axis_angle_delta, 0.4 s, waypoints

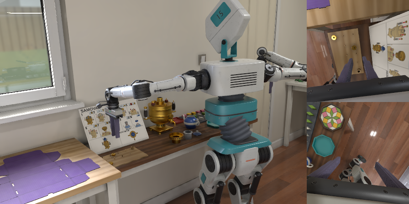R 220 -360 299, 0 0 -100, -85 -53 0, 128. L 284 631 128, 0 -1 -100, 96 27 0, 36. Base. Camera -1276 957 730, 91 -33 -25, -35 -93 -4

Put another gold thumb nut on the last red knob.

right position: 0.0 0.0 0.0
left position: -2.1 2.9 -4.5; rotation: 0.03 0.01 1.00 10.0
base: 0.0 0.0 0.0
